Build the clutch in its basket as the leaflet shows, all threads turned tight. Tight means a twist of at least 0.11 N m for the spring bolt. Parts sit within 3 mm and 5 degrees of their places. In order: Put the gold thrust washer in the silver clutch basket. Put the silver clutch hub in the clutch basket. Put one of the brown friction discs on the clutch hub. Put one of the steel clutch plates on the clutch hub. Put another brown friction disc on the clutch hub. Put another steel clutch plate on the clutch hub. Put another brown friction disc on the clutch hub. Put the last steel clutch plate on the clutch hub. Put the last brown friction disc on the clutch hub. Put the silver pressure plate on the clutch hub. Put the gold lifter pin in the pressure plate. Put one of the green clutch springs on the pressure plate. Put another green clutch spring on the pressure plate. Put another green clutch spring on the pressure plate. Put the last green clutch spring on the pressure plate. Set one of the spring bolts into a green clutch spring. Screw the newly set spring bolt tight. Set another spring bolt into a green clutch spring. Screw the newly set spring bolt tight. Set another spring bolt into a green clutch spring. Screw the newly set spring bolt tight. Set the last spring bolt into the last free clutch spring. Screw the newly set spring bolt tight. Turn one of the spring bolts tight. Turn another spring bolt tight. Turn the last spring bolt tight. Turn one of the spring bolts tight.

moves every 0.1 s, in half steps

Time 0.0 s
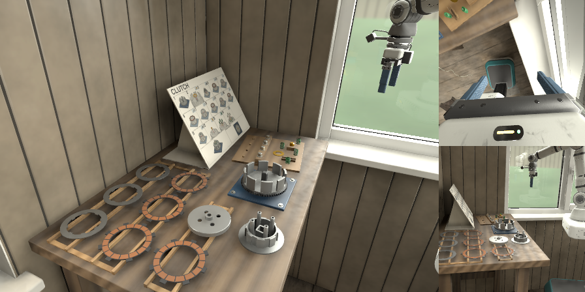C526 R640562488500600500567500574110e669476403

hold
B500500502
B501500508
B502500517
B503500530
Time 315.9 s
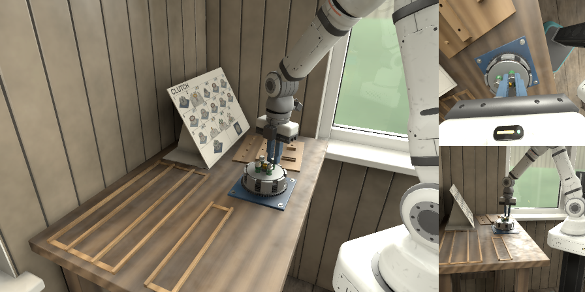C526 R540606438500600500573500432013e574482379

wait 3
R500520500
R500528500500508500500
R500530500500548500500
R500530500500586500500
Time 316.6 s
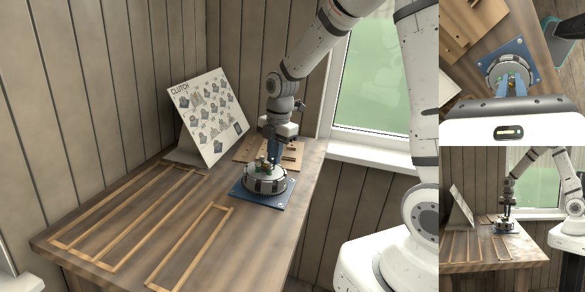C526 R541606438500600501565501424013e574482379

R498530500498584500500
R498530500498556500500
R498530500500528500500
hold
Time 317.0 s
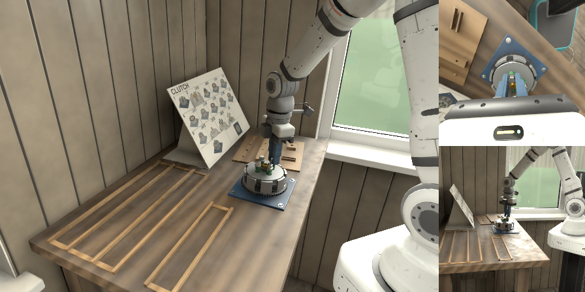C526 R541606438500600501528501404014e574483379

hold
R498514500
R498500500498502500510
R498498500
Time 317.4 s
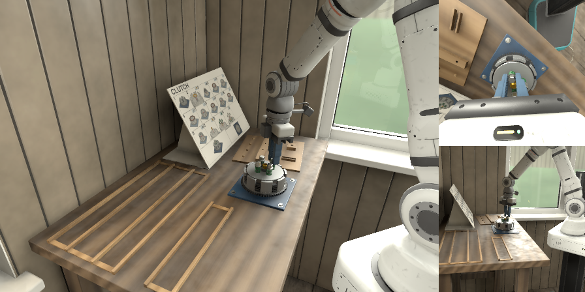C526 R541605438500600500528500404016e575483379

R498498500
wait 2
R500500500500500500493
hold
R500500500
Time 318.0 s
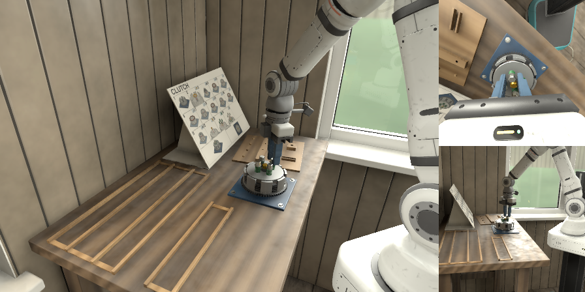C526 R540605438500600500527500404021e574482379

hold
hold
hold
R500480500
R496458499500494500500
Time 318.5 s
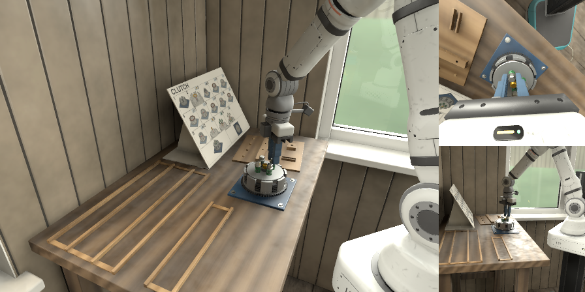C526 R540604438500600500527500404017e575482378

R481440492502472500500
R462442485500448500504
R446466482500430500500
R445498481500424500500
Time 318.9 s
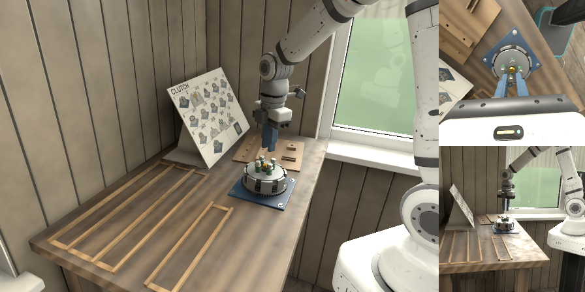C526 R534593436500600500556500417018e576480372

R462530487500446500500
R481546494500474500500
R496538499
R500520500500498500500
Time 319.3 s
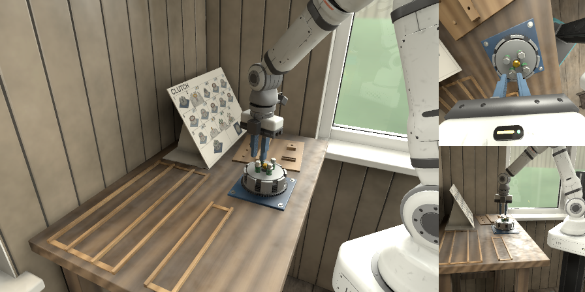C526 R529601434500600500575500434021e571482375

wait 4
R500500500
hold
hold
R500508500500502500500
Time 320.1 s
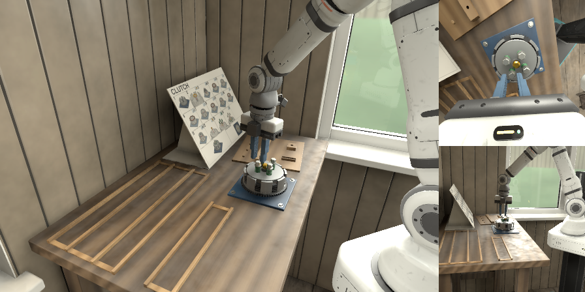C526 R529601434500600500575500434021e571482376

R500516500
R500520500
R500518500
R500510500
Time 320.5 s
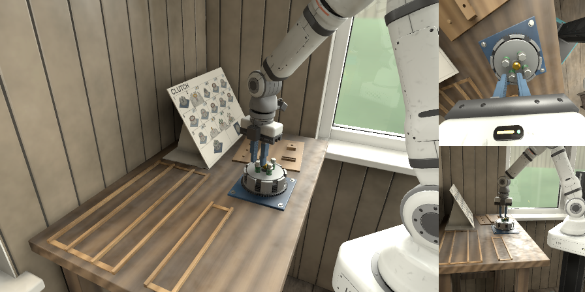C526 R529605434500600500575500433021e570483378

hold
hold
R500500500500500500494
hold
hold
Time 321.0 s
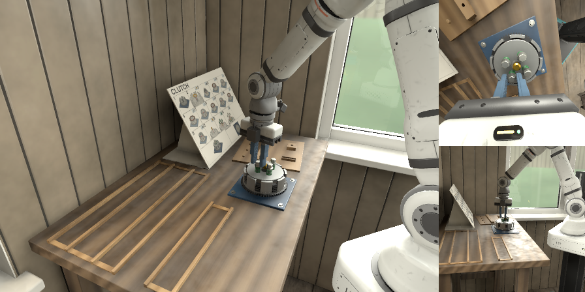C526 R529605434500600500575500433020e570483378

hold
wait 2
R500502500
R500510500
R500512500500500500485
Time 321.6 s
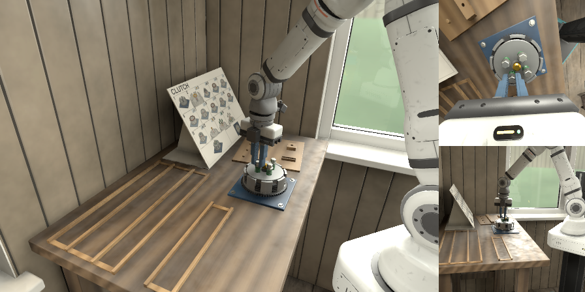C526 R529606434500600501575500433015e569483378

hold
hold
hold
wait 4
R500520500
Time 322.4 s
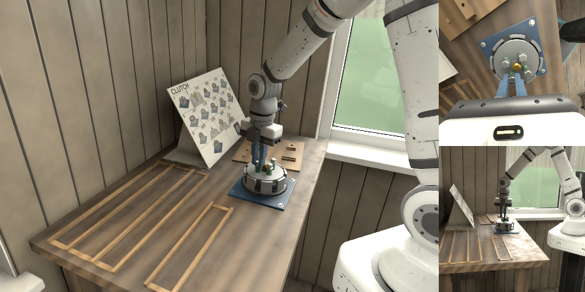C526 R529606434500600500575500433013e569483378

R500528500500508500500
R500530500498548500500
R500530500498584500500
R500530500498574500500
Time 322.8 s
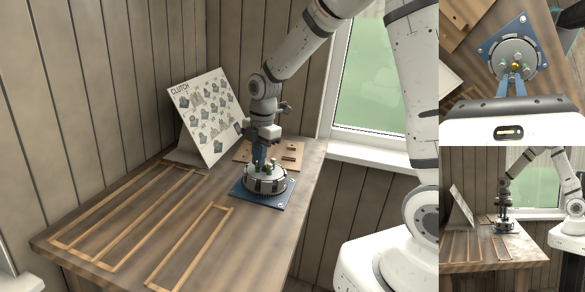C526 R529606434500600500560500420013e569484379

R500530500500542500500
hold
hold
R498530500498504500500
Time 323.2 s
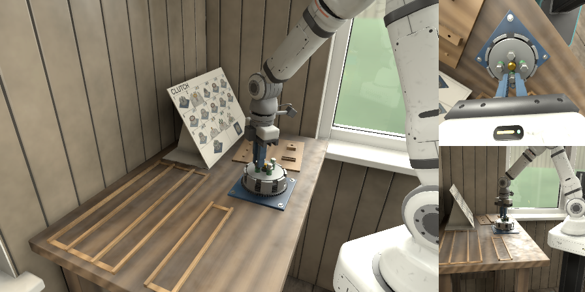C526 R529606434500600500538501407014e569483378

hold
hold
R498514500
R498500500500502500510
R500498500500502500503
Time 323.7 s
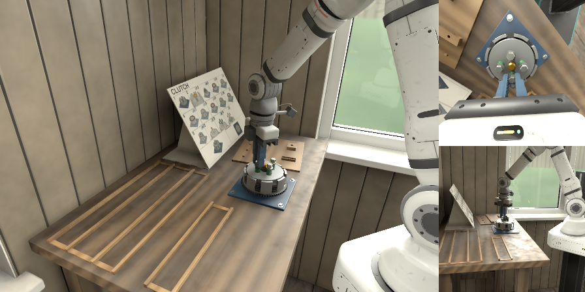C526 R529606434500600500537500407016e569483378

R500498500
hold
hold
hold
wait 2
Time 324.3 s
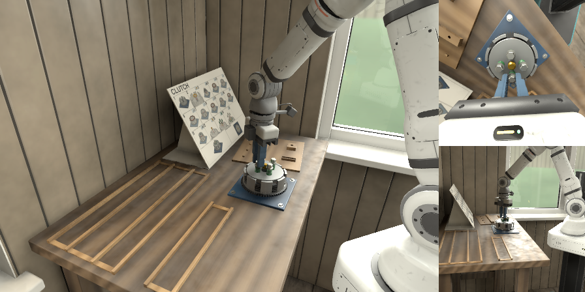C526 R529605434500600500537500407017e570483378

R500476498500496500500
R502452498500486500500
R509442496500454500500
R516454493500424498503
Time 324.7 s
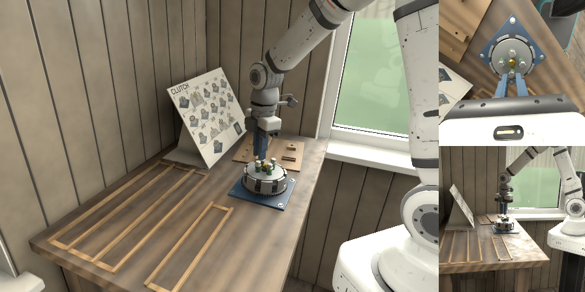C526 R529598434500600500549500413017e573481374

R518468491500406498500
R518480491500402500500
R518490491498402500500
R516496493500402498504
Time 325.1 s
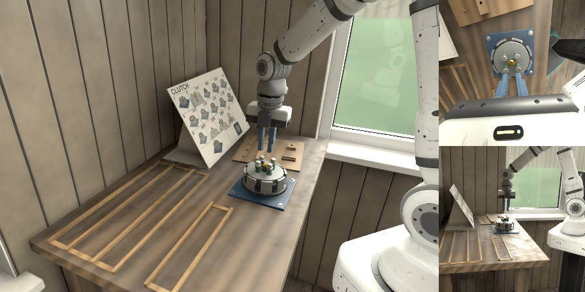C526 R533593432500600500593500462019e576479369

R516504491500402498500
R516514491500406500500
R513534494500428500500
R509548498500454500500
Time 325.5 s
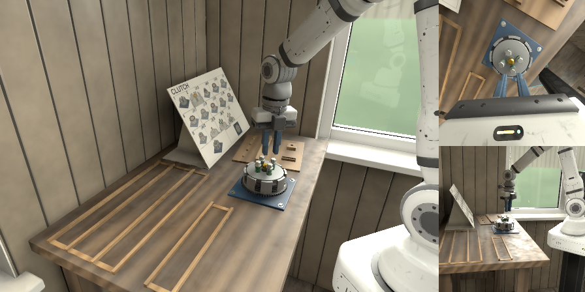C526 R536596430500600500597500524021e577479369

R504540499500478498500
R500520498
R500506498500500500500
hold
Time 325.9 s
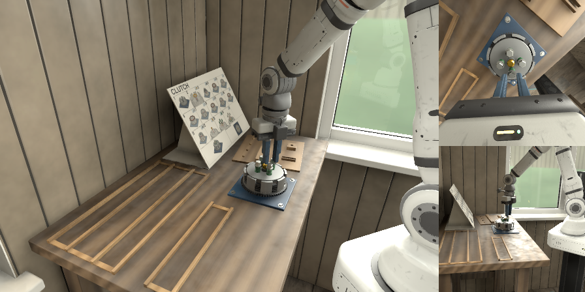C526 R537601430500600500594500533021e575480372

hold
hold
hold
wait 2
R498508500
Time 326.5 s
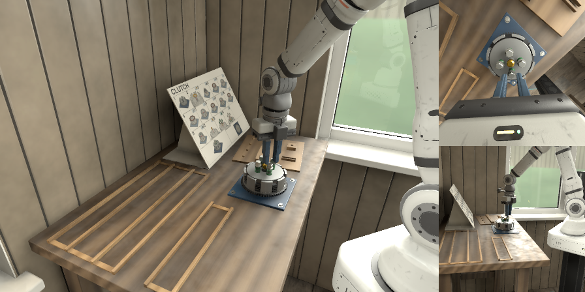C526 R537601430500600500594500533021e575480372

R498514502
R498520502
R500518500
hold
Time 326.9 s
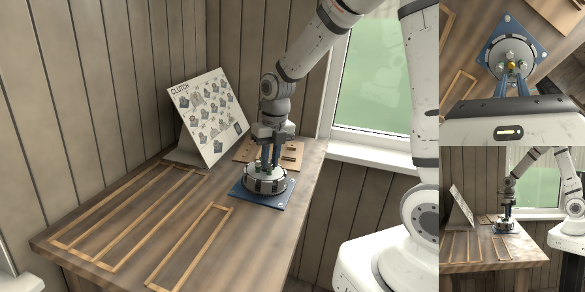C526 R536605430500600500594500533021e574481374

hold
R500500500
R500500500500502500494
hold
R500500500500500500500
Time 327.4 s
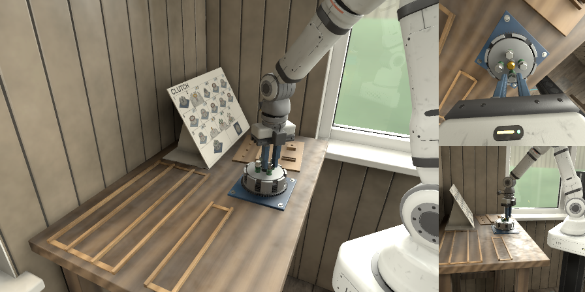C526 R536605430500600500595500532019e574481374

hold
R500504500
R500510500
R500512500500500500486
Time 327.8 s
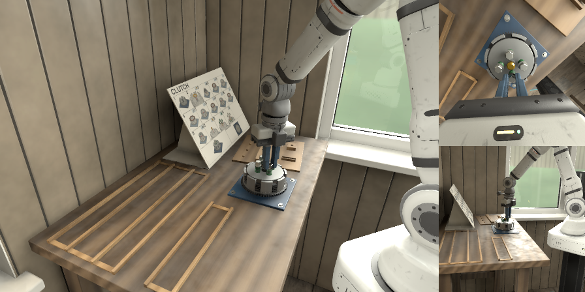C526 R536606430500600500595500532015e574481375

hold
hold
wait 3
R500524500
R500534500500508500500
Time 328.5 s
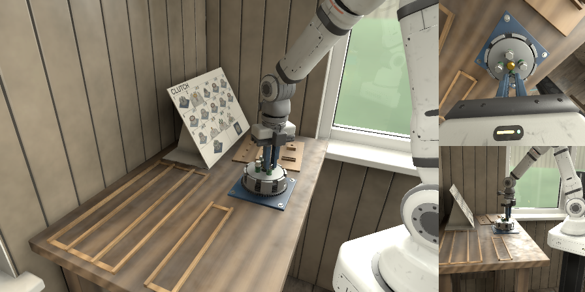C526 R537606430500600500595500532013e574481375

R500536500498546500500
R500536500498586500500
R500534500498590500500
R500532500498570500500
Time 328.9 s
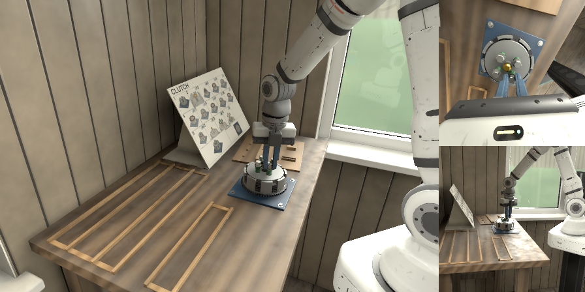C526 R537606430500600501600501490014e573481375

R498532500498550500500
R498530498498538500500
R498530498498522500500
hold
